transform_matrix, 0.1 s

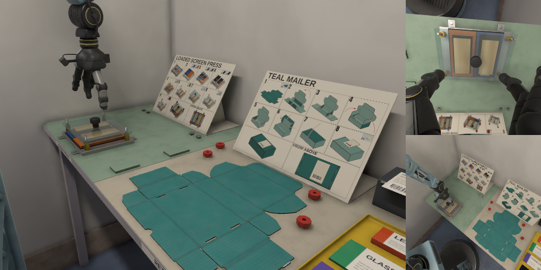R 518 -311 162, 4 1 -100, 93 37 4, 117, tips 0 -74 176, 30 124 157, 0 67 178, -30 125 157. Base. Camera -603 -370 435, 89 -28 -37, -29 -96 1
matrix: -0.370 0.928 0.042 0.518 0.929 0.370 0.012 -0.311 -0.004 0.044 -0.999 0.162; gripper: 0.117; thumb: 0.000 -0.074 0.176; index: 0.030 0.124 0.157; middle: 0.000 0.067 0.178; ring: -0.030 0.125 0.157
base: 0.000 0.000 0.000

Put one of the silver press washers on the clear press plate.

matrix: -0.434 0.900 0.042 0.505 0.901 0.433 0.019 -0.362 -0.001 0.047 -0.999 0.163; gripper: 0.101; thumb: 0.000 -0.067 0.176; index: 0.030 0.125 0.157; middle: 0.000 0.056 0.178
